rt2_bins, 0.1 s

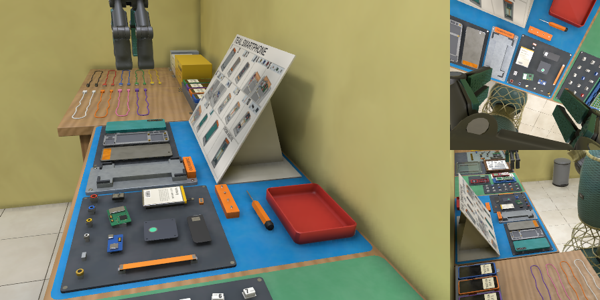R 632 -65 264, 0 0 -100, 0 -100 0, 112. Camera 603 -649 359, 28 88 -39, 96 -29 2

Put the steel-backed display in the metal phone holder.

0 128 128 128 128 128 128 62
